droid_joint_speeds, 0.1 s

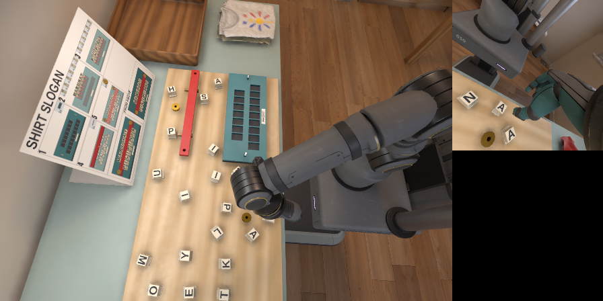R joints -13 18 12 100 18 92 -146, 325 170 138, 0 0 -100, -97 23 0, 26, tips 13 12 104, 13 66 105, 5 37 62. Torso joints 443. Base. Camera 496 259 739, -4 -38 -93, -100 -6 7

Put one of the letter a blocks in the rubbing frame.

[-0.03, -0.01, -0.05, 0.00, 0.01, 0.00, -0.02, 0.67, 0.000, 0.000, 0.000, 0.000, 0.000, 0.000, 0.000, 0.000, 0.000, -0.090, 0.000, 0.000, 0.00]
